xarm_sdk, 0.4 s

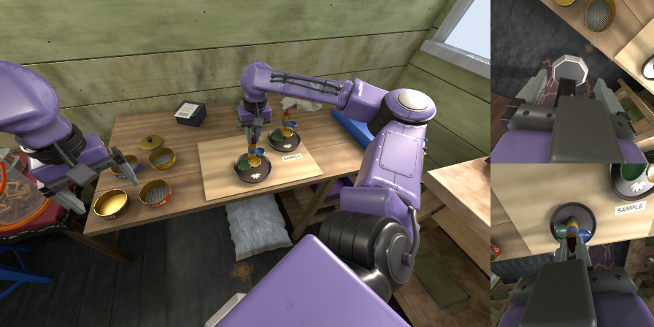R 492 -385 163, 0 0 -100, -42 -91 -1, 17. L 472 38 267, 0 0 -100, 0 -100 0, 94. Camera 130 -50 604, 50 -42 -76, -63 -77 1
right.set_servo_cartesian([492.2, -385.2, 163.2, -179.7, -0.1, -24.8])
right.set_gripper_position(155)
left.set_servo_cartesian([471.8, 38.3, 267.0, -179.9, 0.0, -0.1])
left.set_gripper_position(850)

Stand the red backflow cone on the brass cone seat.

right.set_servo_cartesian([492.6, -385.4, 164.3, -179.8, -0.1, -24.8])
right.set_gripper_position(400)
left.set_servo_cartesian([471.8, 38.5, 267.0, -179.9, 0.0, -0.1])
